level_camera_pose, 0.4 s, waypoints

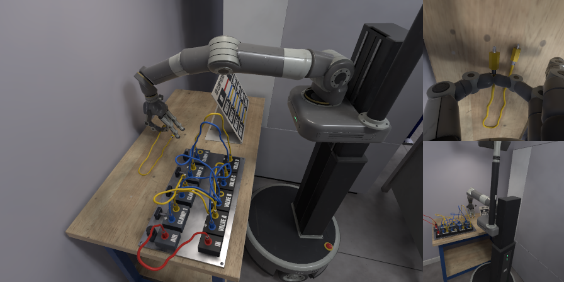R -269 694 894, 6 100 -3, 97 -7 -22, 0, tips 0 -12 159, 30 103 173, 0 10 161, -30 98 175. Base. Camera 747, -1 65 76, 100 2 0
R433674474506600497597493478000t500500500i500500500m500500500r500500500 B500500500

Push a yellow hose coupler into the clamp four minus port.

R448666461508594467599489493000t500518488i500506496m500471479r500497501
